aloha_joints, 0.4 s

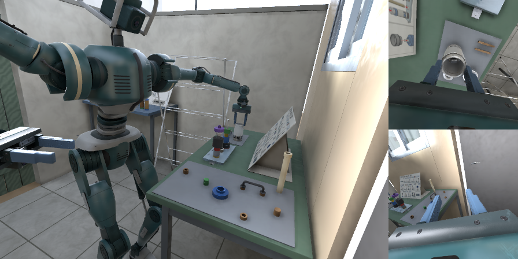R joints -4 126 -66 129 69 73 4, 320 -361 267, 82 57 -4, 57 -82 0, 56. L joints 103 94 -117 72 94 -76 -99, 315 665 115, 1 -1 -100, -97 -22 -1, 50. Torso joints 409. Base. Camera 759 -516 458, -53 79 -31, 82 57 7
[1.806, 1.641, -2.043, 1.264, 1.638, -1.329, -1.727, 0.46, -0.078, 2.191, -1.147, 2.254, 1.207, 1.273, 0.062, 0.51, 0.409, 0.000, 0.000, 0.000]

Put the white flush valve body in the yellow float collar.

[1.951, 1.725, -1.920, 1.483, 1.520, -1.579, -1.577, 0.37, -0.077, 2.194, -1.147, 2.255, 1.207, 1.273, 0.063, 0.51, 0.409, 0.000, 0.000, 0.000]
